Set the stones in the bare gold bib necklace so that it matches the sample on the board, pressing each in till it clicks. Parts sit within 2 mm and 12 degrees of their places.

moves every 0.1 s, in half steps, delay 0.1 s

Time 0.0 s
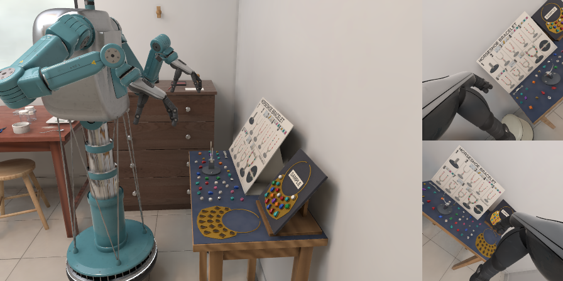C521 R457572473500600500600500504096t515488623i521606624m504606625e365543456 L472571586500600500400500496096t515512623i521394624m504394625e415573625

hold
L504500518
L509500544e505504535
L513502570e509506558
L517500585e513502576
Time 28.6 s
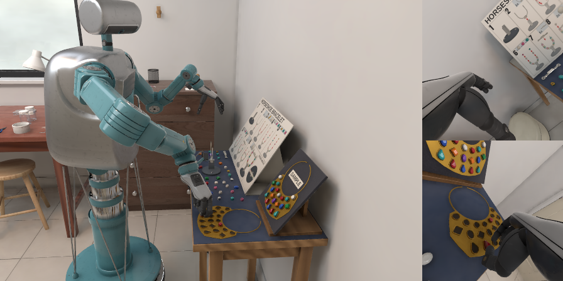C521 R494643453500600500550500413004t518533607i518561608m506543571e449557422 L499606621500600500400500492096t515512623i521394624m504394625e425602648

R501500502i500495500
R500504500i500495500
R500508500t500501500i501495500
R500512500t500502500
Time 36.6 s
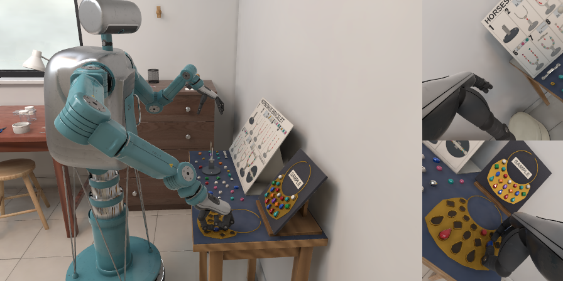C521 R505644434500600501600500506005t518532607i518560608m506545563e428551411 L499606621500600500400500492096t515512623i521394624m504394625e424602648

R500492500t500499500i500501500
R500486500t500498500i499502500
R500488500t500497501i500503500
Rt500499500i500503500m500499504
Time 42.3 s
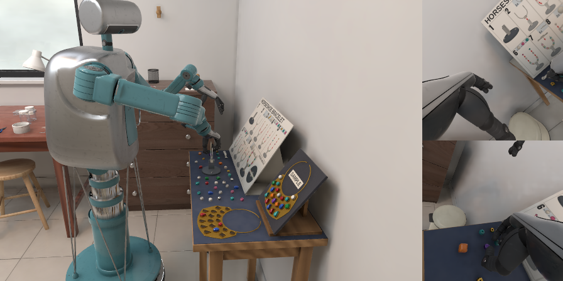C521 R502644575500600500576500565007t517531607i518563608m507544574e479568491 L499606621500600500400500492096t515512623i521394624m504394625e425602648

hold
hold
R501500496i500497500
R500502494t500503500i500495500
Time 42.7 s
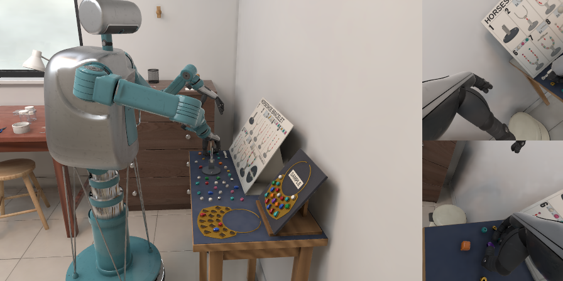C521 R502645575500600500576500565007t517531607i518563608m507544574e479568491 L499606621500600500400500492096t515512623i521394624m504394625e424602648

hold
R500500500t500504500i500495500
Ri500495500
Rt500501500i500497500
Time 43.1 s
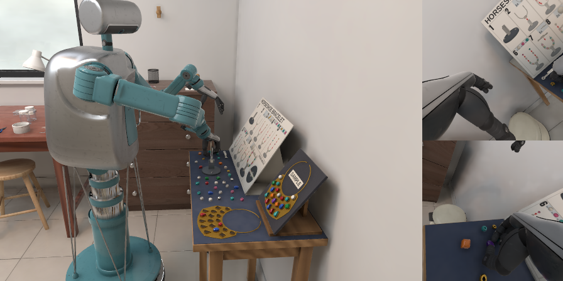C521 R502646574500600500576500565002t517534607i518558608m507544574e479568490 L499606621500600500400500492096t515512623i521394624m504394625e424602648

Rt500500498i500498498
Rt501502497i501497497m500500497
Rt501502498
R500498500t501504499i501497499m500500497
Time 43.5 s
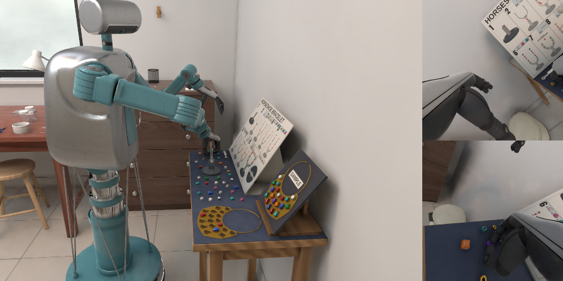C521 R502645574500600500576500565001t517534606i519556607m507544574e479568491 L499606621500600500400500492096t515512623i521394624m504394625e424602648

R500480500i500496499m500500497
R501458498t500505498i500495498m500500497
R497434489500494500500t500506497i501494497m500500497
R488422474500488500500m500500497e515442458
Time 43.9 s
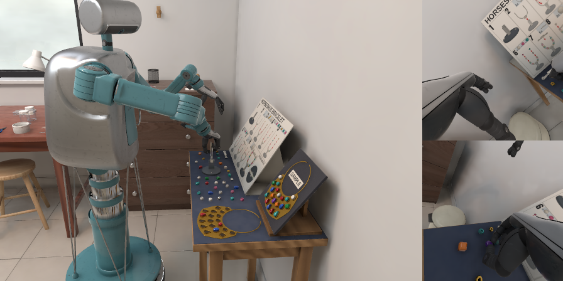C521 R502640574500600500575500566001t518534606i519556608m507544569e480564488 L499606621500600500400500492096t515512623i521394624m504394625e424602648

R473434439499478502500m500500497e510442422
R459460406499468502500m500500497e500452392
R452482386499460502500e487460377
R449496379499456502500m500500497e476460380
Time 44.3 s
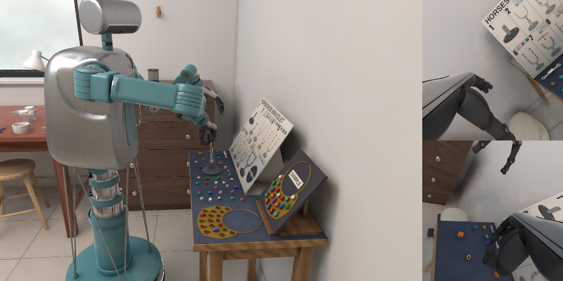C521 R496628562501600500565499576001t517534606i519556608m507544566e481555474 L499606622500600500400500492096t515512623i521394624m504394625e424601648

R458502377499452502500e466450386
R470502380498452501500e463436405
R483500407499464502500e470440440
R493502440499476502500e484450475
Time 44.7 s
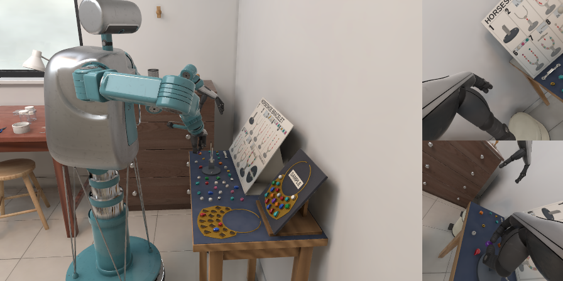C521 R487627534501600500533500594001t517534606i519556608m507544563e473542447 L499606621500600500400500492096t515512623i521394624m504394625e424602648

R499502458499484502500e491456494
R500502461498486501500
R501500459498486499500e496448509
R500502461500486500500e496456507
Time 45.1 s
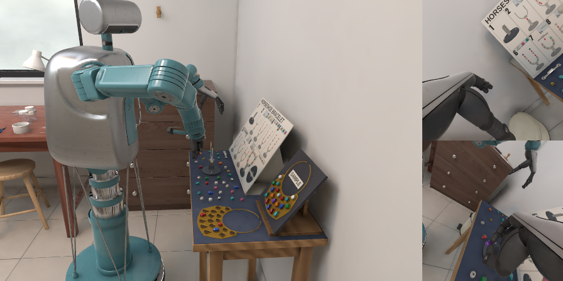C521 R487627526500600500522500598001t517534606i519556608m507544563e472535446 L499606621500600500400500492096t515512623i521394624m504394625e424601648

R502502455500486500500e482494473
R502500445498482499500e461546428
R499500434499478502500e444570407
R499500427500478500500e437570417
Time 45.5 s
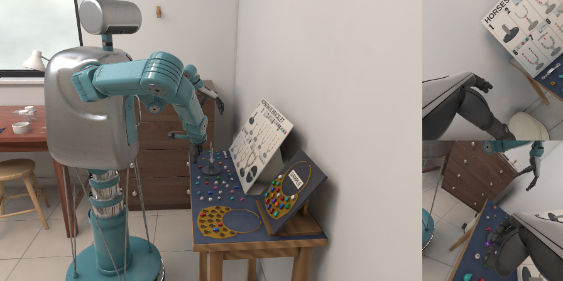C521 R487627514500600500509500600001t517534606i519556608m507544563e464538435 L499606621500600500400500492096t515512623i521394624m504394625e425602648

R498500413500478500500e429564425
R501500388500480500500
R505502373500486500500
R511500371
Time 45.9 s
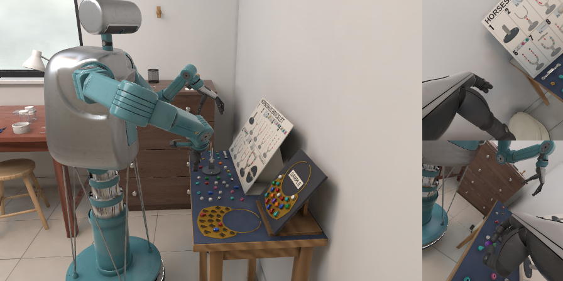C521 R487627497500600500496500600001t517534606i519556608m507544563e452547423 L499606622500600500400500492096t515512623i521394624m504394625e424602648

R523500374
R537500377
R548506380e498500499
R555510384e516500508
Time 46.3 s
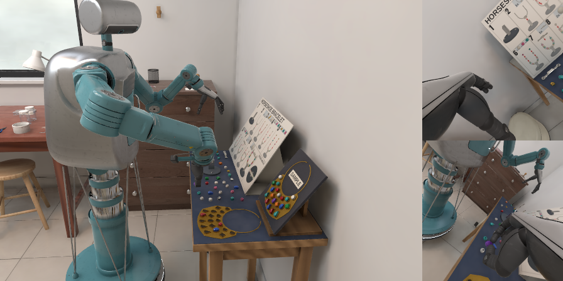C521 R491627470500600501494499600001t517534606i519556608m507544563e439549416 L499606621500600500400500492096t515512623i521394624m504394625e424602648

R550530406
R537558431
R522566462
R510556484
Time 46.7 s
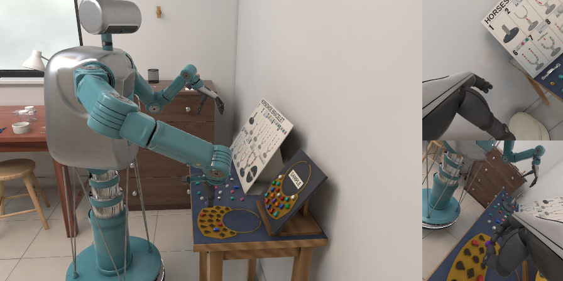C521 R500633449500600501494499600001t517534606i519556608m507544563e444552418 L499606621500600500400500492096t515512623i521394624m504394625e424602648

R503536497
hold
hold
R500500500
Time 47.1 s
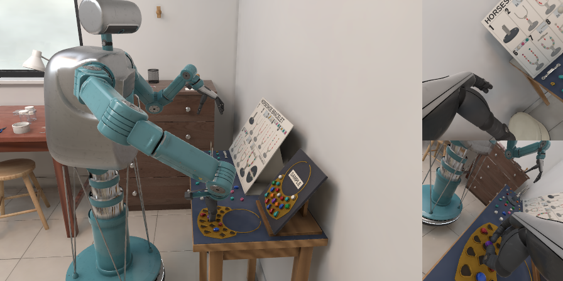C521 R501642447500600500493500600001t517534606i519556608m507544563e447556421 L499606621500600500400500492096t515512623i521394624m504394625e424601648

hold
R502506501500504500500
R503512503500506500500
R503514503500506500500
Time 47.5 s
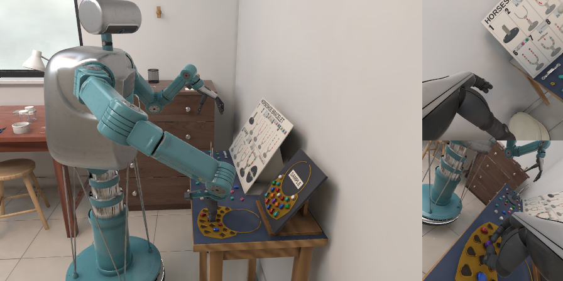C521 R502643448500600500496500600001t517534606i519556608m507544563e448556421 L499606621500600500400500492096t515512623i521394624m504394625e424601648

R502510501
R500508500
R500508500
hold
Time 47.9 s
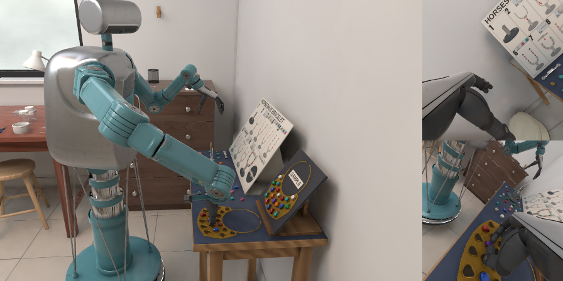C521 R502645448500600500497500600001t517534606i519556608m507544563e448557421 L499606621500600500400500492096t515512623i521394624m504394625e424601647

hold
Rt501504498i500496498m500501500
R500500500t500501500i500499500m500501500
R500492500t500499500i500501500m500499500
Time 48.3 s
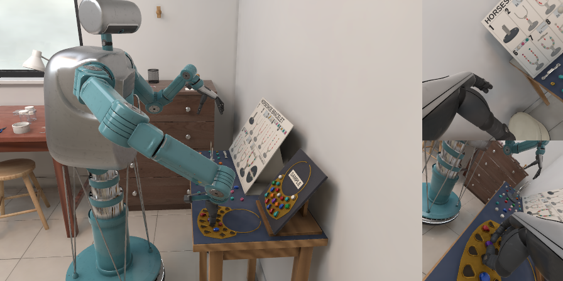C521 R502645448500600500497500600001t517534606i519556608m507545563e448557421 L499606621500600500400500492096t515512623i521394624m504394625e424601648

R500486500t500498500i500502500m500499500
Rt500497500i500503500
R500496500t500499500i500504500m500500504
Rt500501500m500500506
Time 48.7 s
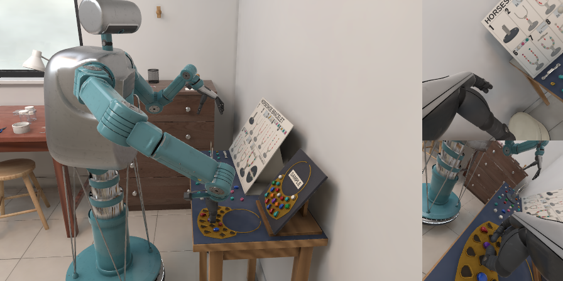C521 R502643448500600500497500600004t517532606i519558608m507544563e447556421 L499606621500600500400500492096t515512623i521394624m504394625e424601648

Rm500501507
Rt500502500i500497500m499500508
R499500498t500505500i500495500
hold
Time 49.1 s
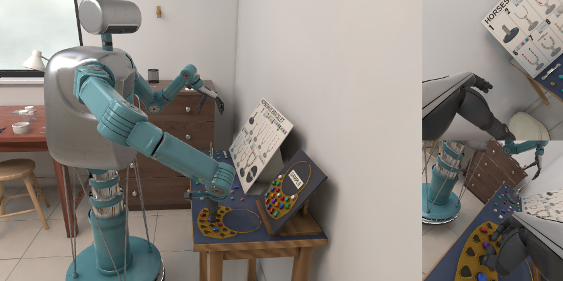C521 R502643448500600500497500600003t517534606i519559608m506544572e447556421 L499606621500600500400500492096t515512623i521394624m504394625e424601648

R499502498i500495500
Ri500495500m500500501
R501506498t500501500i500495500
R498512499t500502500
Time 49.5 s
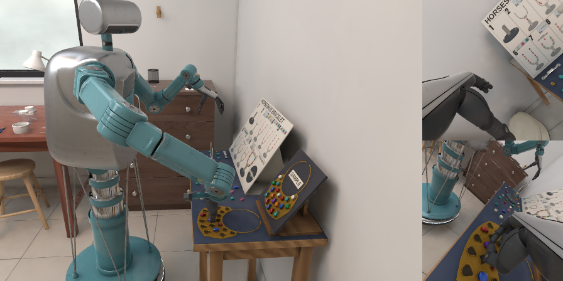C521 R502643447500600500497500600000t517538606i519554608m506543574e447557421 L499606621500600500400500492096t515512623i521394624m504394625e424601648

R498516499t500503500
R497520497t500504500i500499500
R497524495
R495528495
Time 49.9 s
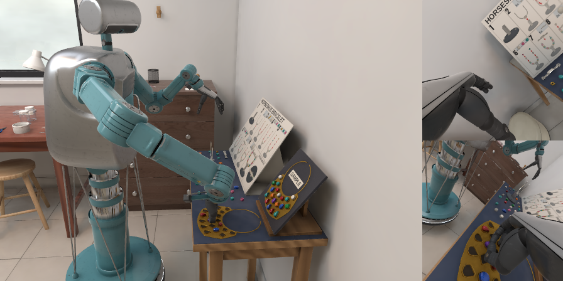C521 R502644447501600501497499600000t517540606i519552607m506543574e448557421 L499606622500600500400500492096t515512623i521394624m504394625e424601648

hold
hold
R497510497t500495502i499506502
R498496499t500488503i498513502
R500490500t501485503i498515502
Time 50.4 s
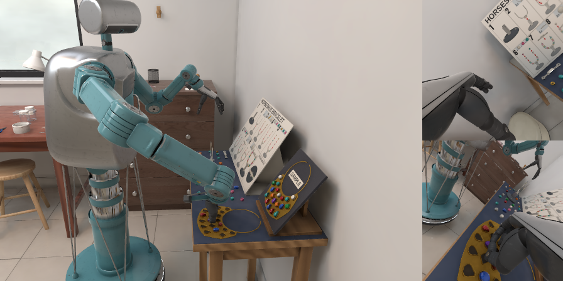C521 R502644447501600500497500600000t517541605i519552606m506543574e448558421 L499606622500600500400500492096t515512623i521394624m504394625e424602648

R500484500t501487502
R500476506500498500500t501497499i500502500
R500468515t500502499i500497500
R500468539500494500500t499504499e502478499
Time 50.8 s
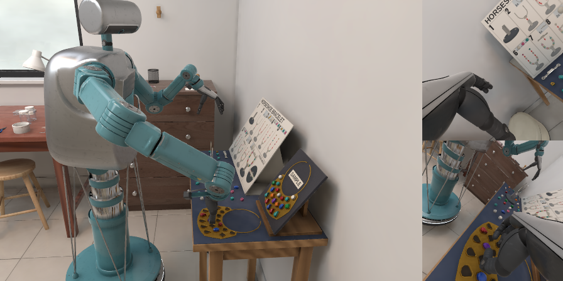C521 R502641448500600500497500600013t518527607i517567608m506543574e446556420 L499606621500600500400500492096t515512623i521394624m504394625e424601647

R497472565500488500500
R496482592500480500500
R498492609500476500500t500501500
R498502615500474500500e552502539
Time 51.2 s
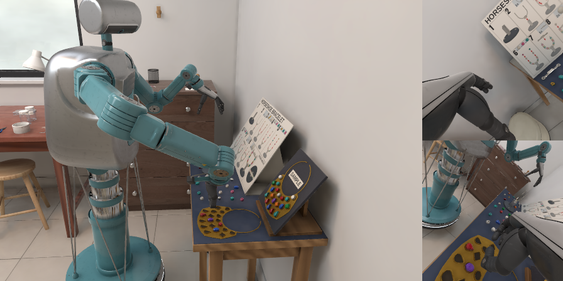C521 R501635464500600500486500599008t517530606i518564608m506543574e451553423 L499606621500600500400500492096t515512623i521394624m504394625e424601648

R497512613499474502500e558504548
R498526595500478500500e551514549
R498538572502484501500e540524544
R498544541502492501500e525526531
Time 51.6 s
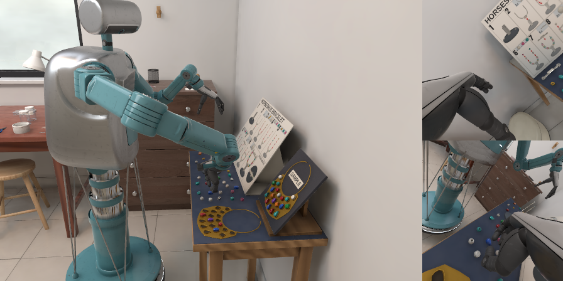C521 R501639485500600499469501595007t517531606i518564608m506543574e462556433 L499606622500600500400500492096t515512623i521394624m504394625e424602648

R498540516500496500500
R499522502
R500508500
hold
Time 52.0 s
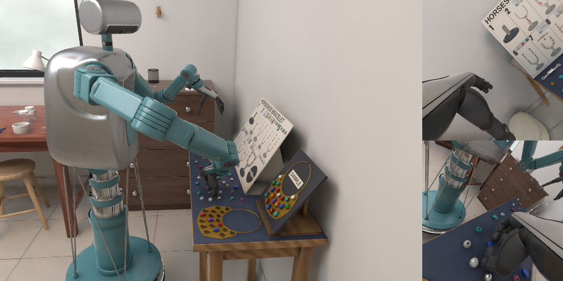C521 R501645489500600499466500594007t517531606i518564608m506543574e463559435 L499606621500600500400500492096t515512623i521394624m504394625e424602648

hold
R502500501502500501500t500502500i500497500
R502502501t500504500i500495500
Ri501495500
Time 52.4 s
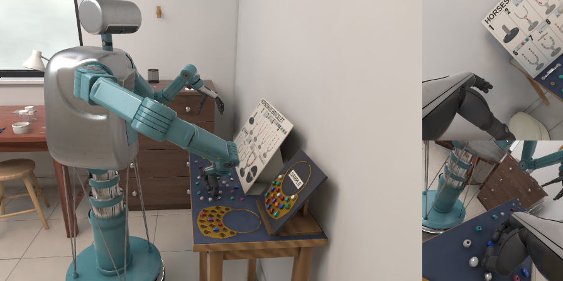C521 R501645489500600500466500594006t517532607i518563608m506543574e463559435 L499606621500600500400500492096t515512623i521394624m504394625e424602648

R500500500501500498500t500503500i501494500
Rt500502500i501494500
R500500500t500497499i500499499
Rt500500498i500498497m500500499
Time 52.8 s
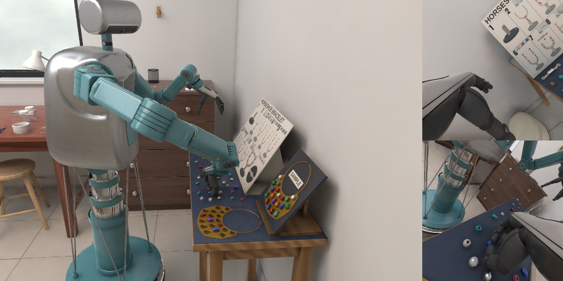C521 R501645489501600501466500594001t517534607i519558609m506543574e463559435 L499606621500600500400500492096t515512623i521394624m504394625e424602648

R498498499t501502497i500498497m500500497
R499484498i501496498
R498468491t501503499m500500497
R497458470500496500500m500500497
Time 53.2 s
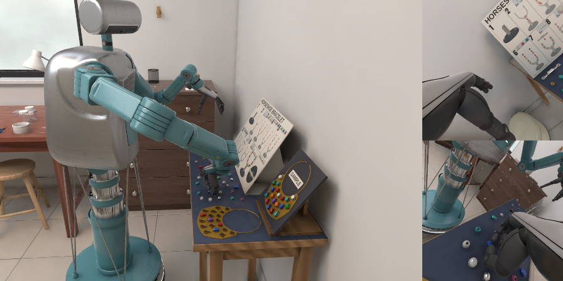C521 R501643489500600500466500594001t518534606i519557607m506543572e463558434 L499606621500600500400500492096t515512623i521394624m504394625e424602648

R492456444500492500500t500504499i500495498m500500497
R487466416500488500500t500505498i500494498m500500497e468478465
R484480396499484502500e469484469
R485494386499484502500t501506497i501494497m500500497e470494473
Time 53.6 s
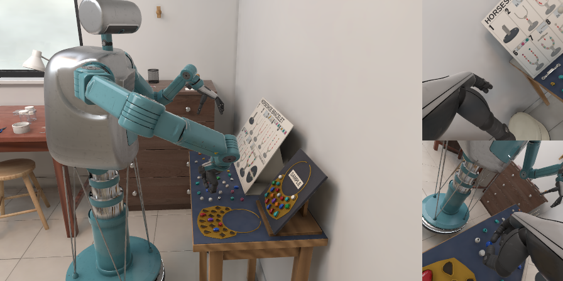C521 R499635475501600501460500591001t517534606i518557608m506543568e457554428 L499606621500600500400500492096t515512623i521394624m504394625e424601648

R485504386499484502500e473502478
R485514401500486500500m500500497e479510484
R487522418500490500500e489510493
R492528446498494501500t501505498m500501498
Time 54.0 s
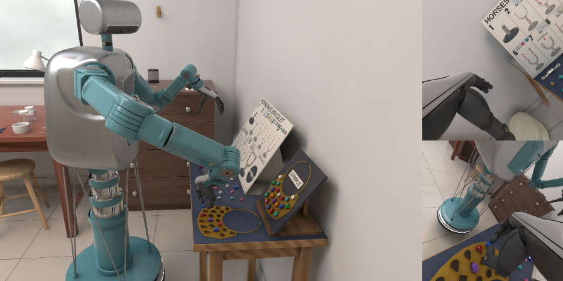C521 R495637453500600501450499587001t517534606i518556608m506543565e451554423 L499606621500600500400500492096t515512623i521394624m504394625e424602648

R497532472i501495497m500501498
R500522492t501503499i501497498m500501499
R501508498m500500501
Rm500500502
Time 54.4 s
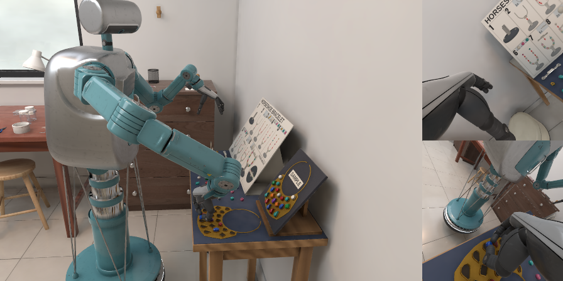C521 R495642447500600500448499586002t517534607i519556608m506544563e452556424 L499606621500600500400500492096t515512623i521394624m504394625e424601648

Rm500500503
R500502500
R499508502500502500500
R499512504500506500500
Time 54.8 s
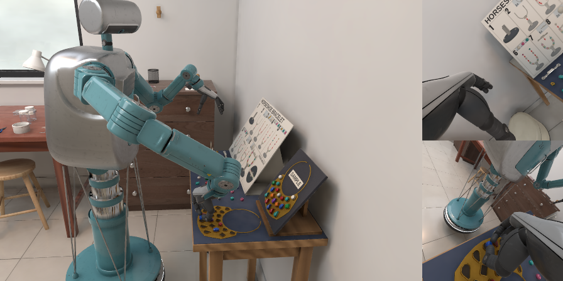C521 R494642447500600500449500586002t518534607i519556608m506544566e452556424 L499606621500600500400500492096t515512623i521394624m504394625e424601647

R501512502
R500510500
R500508500
R500506500
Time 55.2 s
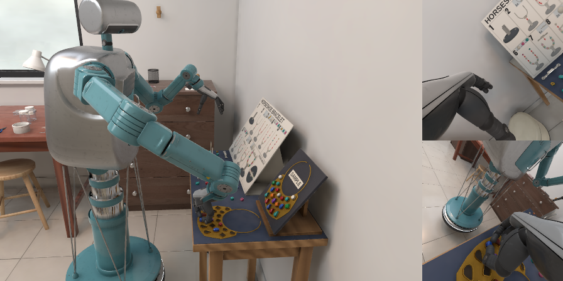C521 R494644448500600500451500587002t518534607i519556608m506544566e452558424 L499606621500600500400500492096t515512623i521394624m504394625e424601647

hold
R500504500t500504498
Ri500496498m500500499
Rt500505498i500495498m500500498
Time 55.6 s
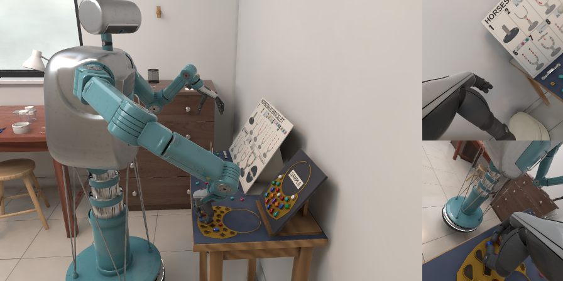C521 R495645448500600500451500587002t518534606i519557608m506544566e452558425 L499606621500600500400500492096t515512623i521394624m504394625e424601647

Rt500504498i500496498
R500502500t500501500i500499500m500500501
R500500500t500499500i500501500
R499492502t500498500i500502500
R499486502t500497500i500503500
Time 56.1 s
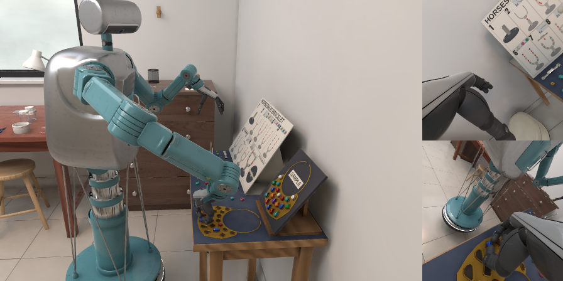C521 R495644448500600500451500587002t517533607i519557608m506544566e452558425 L499606621500600500400500492096t515512623i521394624m504394625e424601647

R500488500t500499500i500504500m500500502
hold
Rt500501500m500500506
hold
